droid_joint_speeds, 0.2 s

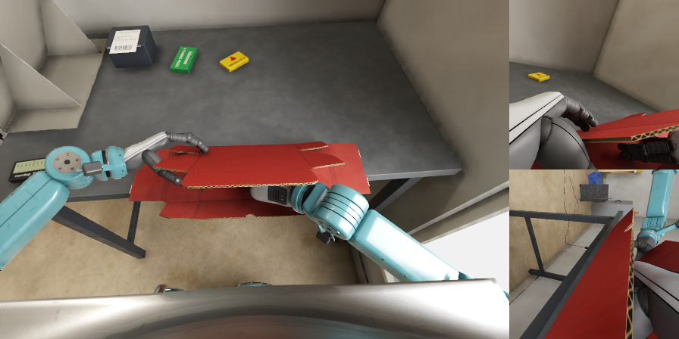R joints 8 28 -45 124 9 -44 -49, 402 -40 864, 77 1 -63, 2 100 4, 96, tips 14 -10 123, 21 103 125, 5 104 125. L joints 14 44 -27 103 108 -44 -3, 408 118 915, -28 -85 -45, -93 35 -9, 74, tips 15 -3 125, 21 -91 126, 5 -94 125. Torso joints 329. Base. Camera 125 -4 1368, 51 -2 -86, -4 -100 0

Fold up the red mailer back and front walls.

[-0.06, 0.01, 0.00, 0.00, -0.09, 0.11, -0.01, 0.13, 0.000, 0.000, 0.000, 0.000, 0.000, 0.000, 0.000, 0.000, 0.000, -0.05, 0.01, -0.01, 0.02, -0.04, -0.01, -0.12, 0.24, 0.000, -0.008, 0.000, 0.000, 0.006, 0.000, 0.000, 0.000, 0.000, 0.000, 0.000, 0.000, 0.00]
